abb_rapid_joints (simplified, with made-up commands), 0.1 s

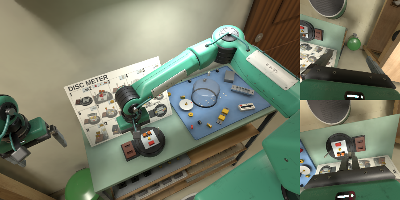R joints 102 -2 -101 91 -78 78 -84, 476 153 123, 0 0 -100, 8 100 0, 11. L joints 117 75 -96 110 -76 107 -144, 478 443 271, -1 -1 -100, 0 100 -1, 110. Torso joints 599. Base. Camera 109 242 763, 59 -26 -76, -48 -87 -7
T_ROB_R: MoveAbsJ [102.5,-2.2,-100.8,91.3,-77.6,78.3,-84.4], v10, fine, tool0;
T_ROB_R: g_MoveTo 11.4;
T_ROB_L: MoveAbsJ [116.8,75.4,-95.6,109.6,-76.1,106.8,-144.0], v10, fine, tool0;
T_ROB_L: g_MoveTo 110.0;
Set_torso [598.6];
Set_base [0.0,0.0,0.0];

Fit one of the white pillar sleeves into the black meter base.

T_ROB_R: MoveAbsJ [102.3,-2.2,-101.0,91.5,-77.9,78.1,-84.3], v30, fine, tool0;
T_ROB_R: g_MoveTo 0.0;
